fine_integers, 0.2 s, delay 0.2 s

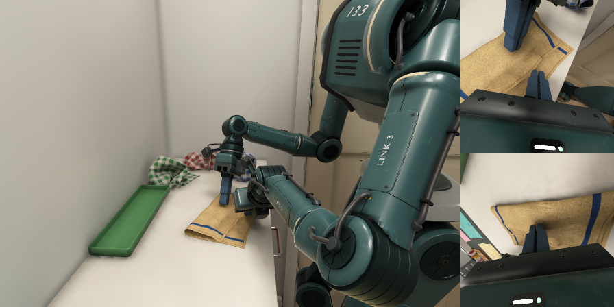R 386 -63 813, 9 48 -87, -19 -85 -49, 3. L 316 -32 802, 25 -65 -72, -94 -34 -1, 2. Base. Camera 278 697 1208, 11 -94 -32, -99 -12 0
38599,-6277,81321,-26162,2842,-459,303,31603,-3189,80193,21030,-14790,8649,209,0,0,0

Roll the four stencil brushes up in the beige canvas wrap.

38605,-6272,81245,-26175,2847,-458,708,31515,-3180,79780,20899,-14753,8592,604,-6,-3,-2
